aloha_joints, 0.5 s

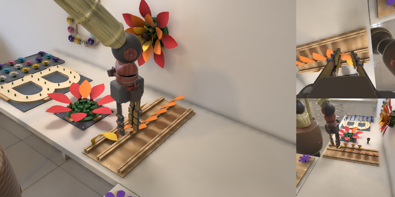R joints 20 -3 49 89 5 42 67, 525 -157 94, 7 4 -100, -100 1 -7, 35. Torso joints 216. Base. Camera 53 -737 647, 59 62 -51, 74 -66 6
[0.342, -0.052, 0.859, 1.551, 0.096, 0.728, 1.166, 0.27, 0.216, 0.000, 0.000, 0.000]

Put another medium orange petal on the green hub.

[0.137, -0.072, 0.814, 1.536, 0.104, 0.796, 0.891, 0.26, 0.216, 0.000, 0.000, 0.000]
